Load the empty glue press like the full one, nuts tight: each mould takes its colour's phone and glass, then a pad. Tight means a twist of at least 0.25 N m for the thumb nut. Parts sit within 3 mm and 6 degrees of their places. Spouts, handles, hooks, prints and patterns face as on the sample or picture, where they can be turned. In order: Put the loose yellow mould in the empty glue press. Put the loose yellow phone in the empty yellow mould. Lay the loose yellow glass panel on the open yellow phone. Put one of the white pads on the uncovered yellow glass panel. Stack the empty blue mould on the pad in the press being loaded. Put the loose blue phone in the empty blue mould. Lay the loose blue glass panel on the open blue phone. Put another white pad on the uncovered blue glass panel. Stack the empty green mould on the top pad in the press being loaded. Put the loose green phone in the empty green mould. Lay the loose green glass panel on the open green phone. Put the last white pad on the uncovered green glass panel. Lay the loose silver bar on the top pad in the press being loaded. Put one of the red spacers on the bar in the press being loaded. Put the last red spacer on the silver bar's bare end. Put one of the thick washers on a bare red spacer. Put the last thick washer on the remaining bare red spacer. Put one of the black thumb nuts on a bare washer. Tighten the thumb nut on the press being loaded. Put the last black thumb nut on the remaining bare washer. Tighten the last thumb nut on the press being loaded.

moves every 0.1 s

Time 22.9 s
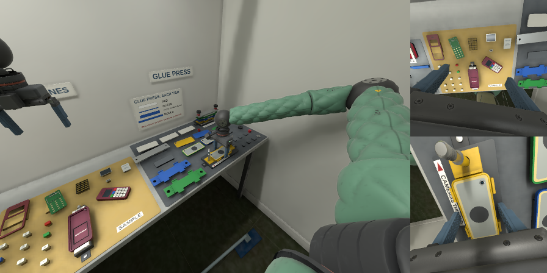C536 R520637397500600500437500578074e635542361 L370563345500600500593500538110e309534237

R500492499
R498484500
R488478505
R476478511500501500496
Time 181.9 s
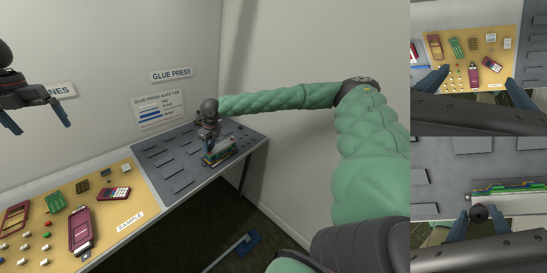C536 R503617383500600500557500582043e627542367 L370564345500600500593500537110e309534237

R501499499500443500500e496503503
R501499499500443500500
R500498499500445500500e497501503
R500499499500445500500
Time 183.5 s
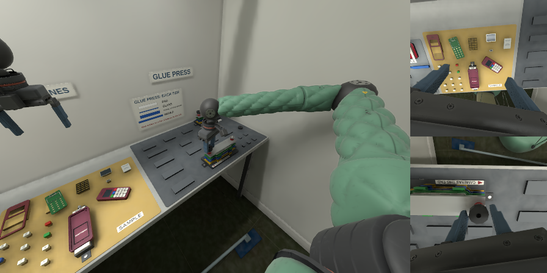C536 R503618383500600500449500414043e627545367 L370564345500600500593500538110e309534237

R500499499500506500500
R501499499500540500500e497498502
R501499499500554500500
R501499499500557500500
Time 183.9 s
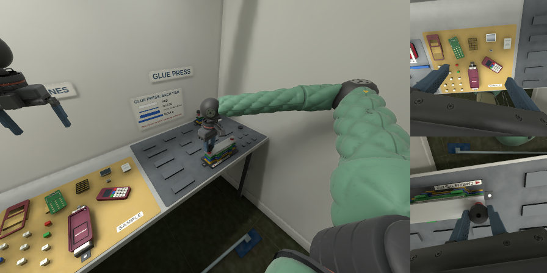C536 R503617383500600500423500437034e627544367 L370563345500600500593500538110e309534237

R501499499500557500500e495500503
R501499499500556500500
R500499499500556500500e496499503
R500499499500555500500
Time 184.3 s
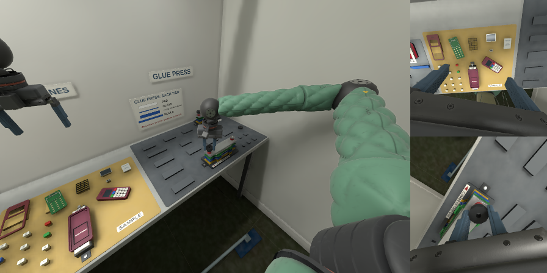C536 R503617383500600500401500513034e627544367 L370564345500600500593500538110e309534237

R500499499500556500500e495498503
R501499499500556500500
R501499499500555500500e497499502
R501499499500556500500
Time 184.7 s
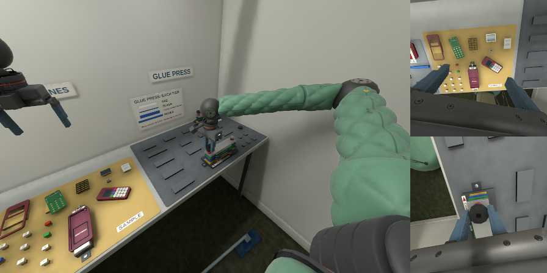C536 R503617383500600500440500580034e628543367 L370564345500600500593500538110e309534237

R500499499500556500500e496498503
R500499499500556500500
R500499499500555500500
R500499499500556500500e496501503
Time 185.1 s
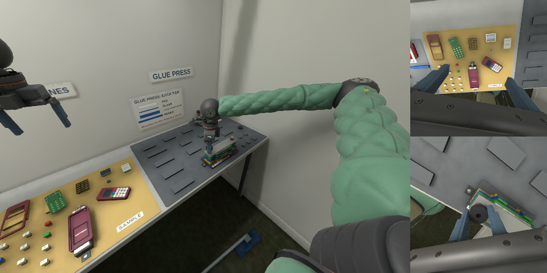C536 R503618383500600500517500599034e627543367 L370564345500600500593500537110e309534237

R500499499500555500500
R500499499500556500500e495498503
R501499499500557500500
R501499499500556500500e494499503
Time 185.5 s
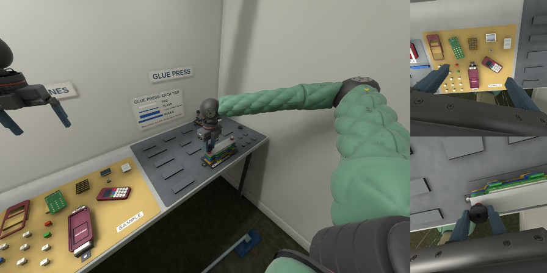C536 R503618383500600500582500557034e627542367 L370564345500600500593500538110e309534237

R501499499500556500500
R500499499500556500500e496498503
R500499499500556500500
R500499499500556500500e496499503
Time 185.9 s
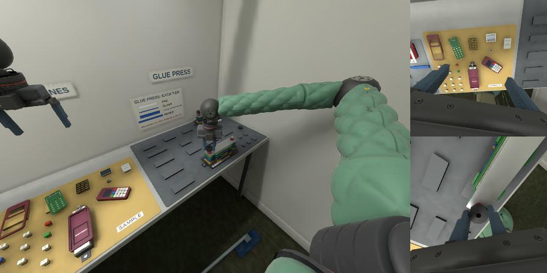C536 R503618383500600500598500481034e627542367 L370564345500600500593500538110e309534237

R501499499500557500500
R501499499500556500500e497498502
R501499499500556500500
R501499499500554500500
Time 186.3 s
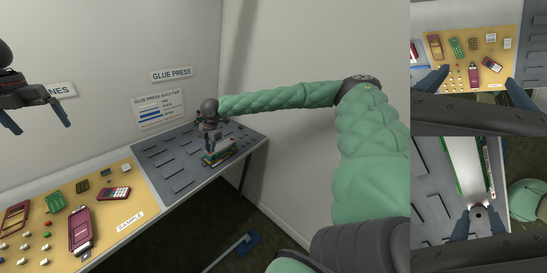C536 R503617383500600500554500416034e627541367 L370563345500600500593500538110e309534237

R501499499500538500500e495499503
R501499499500516500500
hold
hold
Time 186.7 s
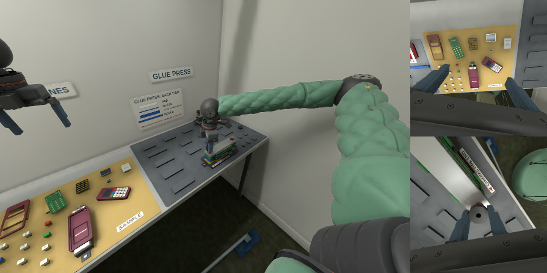C536 R503617383500600500523500403034e627540367 L370563345500600500593500538110e309534237

R501498499500478500510
R501498499500455500500
R501498499500444500500e496502503
R501499499500444500500
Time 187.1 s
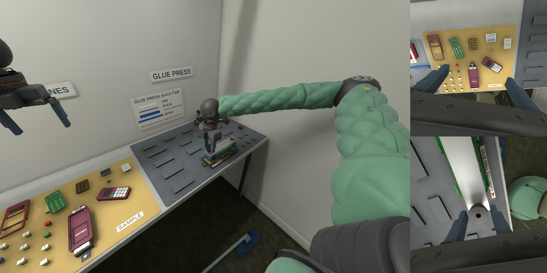C536 R503617383500600500566500425044e627541366 L370563345500600500593500538110e309534237

R500498499500443500500e496500503
R500499499500444500500
R500498500500443500500
R500499499500444500500e497502503
